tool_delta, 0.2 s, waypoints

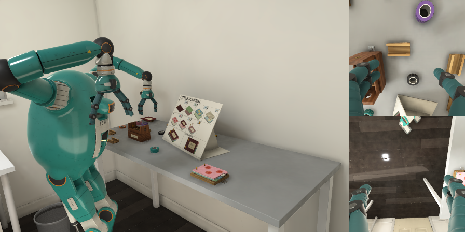R -236 214 925, 1 100 0, 73 -1 68, 126, tips 0 -75 146, 12 74 147, -12 74 147. L -202 395 1779, -4 100 -3, 79 5 62, 98, tips 0 58 145, 12 -57 147, -12 -57 147. Base. Camera 539, -1 24 97, 100 6 0

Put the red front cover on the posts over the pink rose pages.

R500500500i500500500m500500500 L553533505499500500501t500500500i500500500m500500500
